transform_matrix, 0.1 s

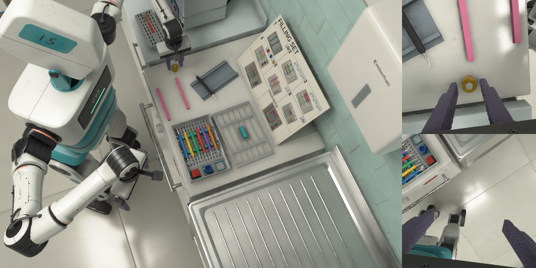R 376 -213 345, 0 0 -100, 0 -100 0, 128. L 251 382 39, 0 0 -100, -75 -66 0, 42. Base. Camera 632 -430 1576, -10 34 -93, 93 36 3
right matrix: 1.000 0.000 0.000 0.376 0.000 -1.000 0.000 -0.213 0.000 0.000 -1.000 0.345; gripper: 0.128
left matrix: 0.662 -0.749 -0.001 0.251 -0.749 -0.662 0.004 0.382 -0.004 -0.002 -1.000 0.039; gripper: 0.042
base: 0.000 0.000 0.000

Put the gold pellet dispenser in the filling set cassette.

left matrix: 0.665 -0.747 -0.002 0.251 -0.747 -0.665 0.002 0.382 -0.003 0.000 -1.000 0.030
base: 0.000 0.000 -0.001
